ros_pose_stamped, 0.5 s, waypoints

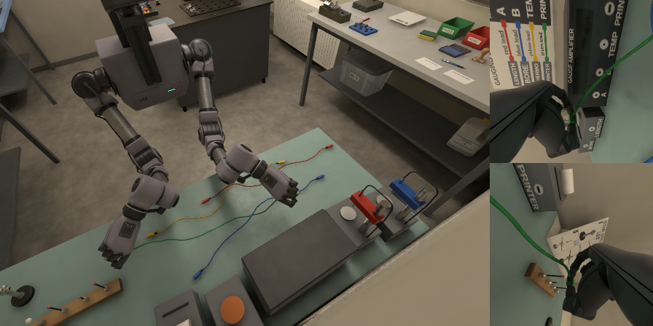R 630 -331 127, -11 -78 -62, 95 -26 15, 5, tips 15 33 108, 22 60 109, 5 45 63, -12 43 55, -28 40 50. L 725 251 127, 24 75 -61, -97 18 -16, 5, tips 15 -32 108, 22 -59 110, 5 -45 63, -12 -43 56, -28 -40 51. Base. Camera 1018 -61 815, -56 26 -78, 48 88 -5
right_pose: {position: {x: 0.6299, y: -0.3307, z: 0.1275}, orientation: {x: 0.733, y: 0.521, z: -0.300, w: 0.318}}
right_gripper: {position: 0.0049}
right_thumb: {thumb_x: 0.0152, thumb_y: 0.0325, thumb_z: 0.1084}
right_index: {index_x: 0.0220, index_y: 0.0599, index_z: 0.1093}
right_middle: {middle_x: 0.0050, middle_y: 0.0449, middle_z: 0.0625}
right_ring: {ring_x: -0.0118, ring_y: 0.0429, ring_z: 0.0554}
right_little: {little_x: -0.0278, little_y: 0.0404, little_z: 0.0505}
left_pose: {position: {x: 0.7250, y: 0.2515, z: 0.1267}, orientation: {x: -0.599, y: 0.668, z: 0.224, w: 0.380}}
left_gripper: {position: 0.0051}
left_thumb: {thumb_x: 0.0147, thumb_y: -0.0317, thumb_z: 0.1084}
left_index: {index_x: 0.0219, index_y: -0.0588, index_z: 0.1096}
left_middle: {middle_x: 0.0050, middle_y: -0.0448, middle_z: 0.0625}
left_ring: {ring_x: -0.0118, ring_y: -0.0429, ring_z: 0.0560}
left_little: {little_x: -0.0278, little_y: -0.0402, little_z: 0.0506}
base: {forward: 0.0000, left: 0.0000, turn_left: 0.000}

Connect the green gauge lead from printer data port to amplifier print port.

right_pose: {position: {x: 0.6299, y: -0.3299, z: 0.1273}, orientation: {x: 0.734, y: 0.521, z: -0.299, w: 0.317}}
right_gripper: {position: 0.0000}
right_thumb: {thumb_x: 0.0171, thumb_y: 0.0416, thumb_z: 0.1052}
right_index: {index_x: 0.0211, index_y: 0.0500, index_z: 0.1035}
right_middle: {middle_x: 0.0050, middle_y: 0.0444, middle_z: 0.0629}
right_ring: {ring_x: -0.0116, ring_y: 0.0421, ring_z: 0.0561}
right_little: {little_x: -0.0274, little_y: 0.0397, little_z: 0.0512}
left_pose: {position: {x: 0.7249, y: 0.2521, z: 0.1270}, orientation: {x: -0.599, y: 0.668, z: 0.224, w: 0.381}}
left_gripper: {position: 0.0000}
left_thumb: {thumb_x: 0.0168, thumb_y: -0.0418, thumb_z: 0.1042}
left_index: {index_x: 0.0210, index_y: -0.0489, index_z: 0.1044}
left_ring: {ring_x: -0.0116, ring_y: -0.0421, ring_z: 0.0558}
left_little: {little_x: -0.0273, little_y: -0.0395, little_z: 0.0512}
base: {forward: 0.0060, left: -0.0189, turn_left: 0.000}
